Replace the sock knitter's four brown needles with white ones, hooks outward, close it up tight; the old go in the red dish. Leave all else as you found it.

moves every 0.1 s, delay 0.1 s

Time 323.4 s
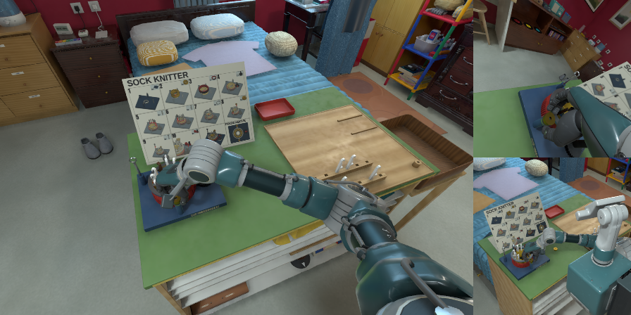C548 R458639339499600500412499548030t515524624i524569626m506569625r490540566l478540558e559607310 E480547

Rt500504500i500494500m500495500
Rt500504500i500494500m500494500
Rt500499500i500494500m500494500
Rt500502499i500498499m500499499
Rt501509498i499496498m500497498r500500498l500501499
Rt501516496i498494498m499495497r500500497l500500497
R500500498500492499500t502518495i498492497m499493497l501500497
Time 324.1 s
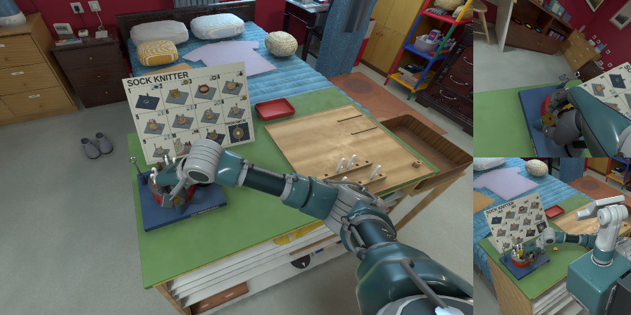C548 R458639339499600500412499548021t515527624i524563626m507563625r490540566l479539559e559607310 E480547

R499500498500473499500i499490497m499492496r500500497l501501497
R499500499500456499500i499489497m500491497r500500497l501501498
R500500499500448500500l500500498
R500499499500446500500m500492497r500500497l500500498e480488513
R500500498500445500500
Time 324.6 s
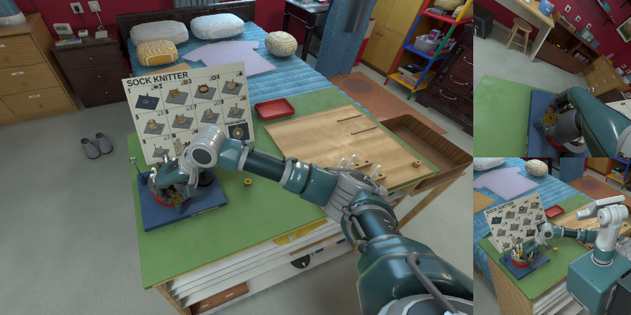C548 R458639339500600500400500491018t516529624i524563626m506562625r490540561l479540555e556600316 E480547

R500500498500443500500t500516496r500500497l500501498
R500500498500443500500
R500500499501443500500
R500500499501443500500t501517495m500493497r499501498l500501499
R500500499500448500500
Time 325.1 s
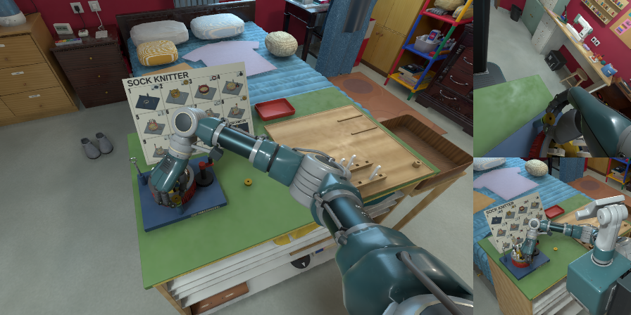C548 R459639339500600500452500413018t515529624i524563626m506561625r491540558l479541552e534593322 E480547

R500500499500467499500
hold
Rr500502499l500501499
R500500499
Rt502516495i498491497
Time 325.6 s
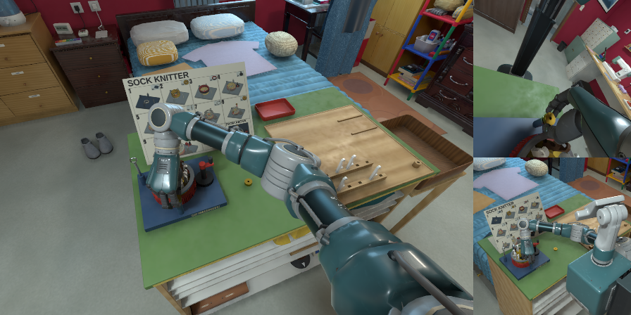C548 R459639339500600499489499401018t515529624i524563626m506562625r490541557l478542551e526590323 E480547

Rt501508498i499495499m500497499r500499500
Rt500499500i501500500m500501500l500499501
R500500499500514500500i500501500
R500500499500535500500t500498500i500502500m500502500e532511498
R500500499500551501500t500498500i499502500m500502500
R500499499500556501500t500497500i500503500m500503500
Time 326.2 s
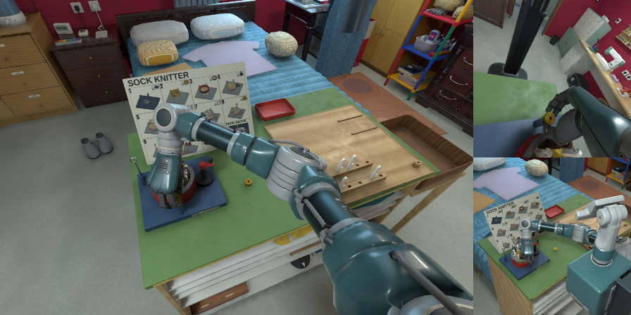C548 R459639339501600500468500405022t514527624i524564626m506564625r490541556l478541551e532592322 E480547

R500499499500557501500t500497500i500505500m500505500r500500503l501498502
R499499499500557501500t500498500m500505499r500499504l501499503
R498499498500556501500m500503500r500499507l501499506
R498499498500555501500i500500499l501499505
R498499498500554501500m500499500r500500504
